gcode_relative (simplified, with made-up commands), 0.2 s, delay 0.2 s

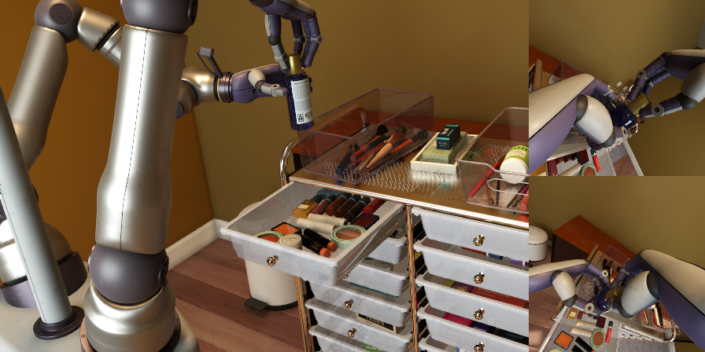R 519 -114 267, 0 0 -100, 100 -3 0, 20, tips 17 32 137, 24 67 138, 5 68 138, -13 63 134. L 521 -110 214, -14 -98 -10, -99 14 -2, 40, tips 17 -21 137, 25 -78 138, 5 -78 138, -14 -76 134. Camera -350 -949 550, 61 68 -39, 70 -70 -14

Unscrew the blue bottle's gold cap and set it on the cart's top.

T1 G91 G1 X-1.1 Y-0.1 Z-0.2 A0.5 B-0.1 C15.4 S4.7
T2 G91 G1 X1.1 Y-1.4 Z0.3 A0.4 B0.0 C-8.6 S25.5
